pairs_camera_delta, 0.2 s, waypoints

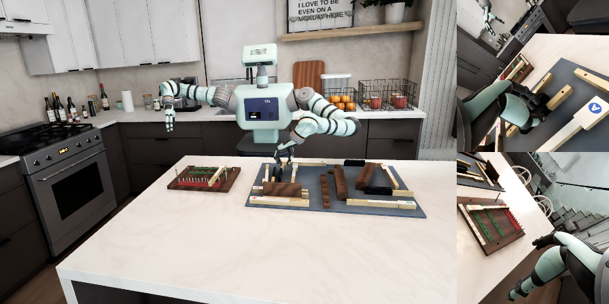R -277 -122 1430, 8 94 32, -2 33 -94, 81, tips 13 -10 103, 20 89 104, 5 90 105. L 244 46 1269, 7 94 32, 97 1 -25, 18, tips 13 -24 105, 20 -55 105, 5 -55 105. Base. Camera 1450, -8 -94 -33

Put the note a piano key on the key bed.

R: position x=+0 y=+0 z=+0 thumb thumb_x=+0 thumb_y=+0 thumb_z=-1 index index_x=+0 index_y=+0 index_z=+0 middle middle_x=+0 middle_y=+0 middle_z=+0 | L: position x=+33 y=+1 z=-1 rotation rx=+0.4 ry=-0.4 rz=-0.4 grip=+1 thumb thumb_x=-1 thumb_y=+1 thumb_z=+0 index index_x=+0 index_y=+0 index_z=+0 middle middle_x=+0 middle_y=+0 middle_z=+0 | base forward=+0 left=+0 turn_left=+0.0
